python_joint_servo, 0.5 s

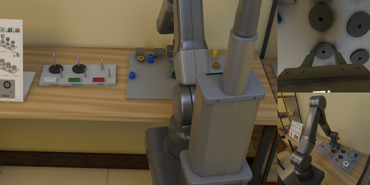R joints -1 43 103 0 34 7, 479 -59 23, 0 0 -100, -11 -99 0, 55. Torso joints 442. Base. Camera -807 298 975, 77 -12 -62, -14 -99 1
arm.servo_j([-0.013, 0.746, 1.796, 0.002, 0.598, 0.122])
arm.gripper.move(0.055)
torso.move(0.442)
base.move(0.000, 0.000, 0.000)

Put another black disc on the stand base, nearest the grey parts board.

arm.servo_j([-0.025, 0.679, 1.787, 0.002, 0.674, 0.134])
arm.gripper.move(0.045)
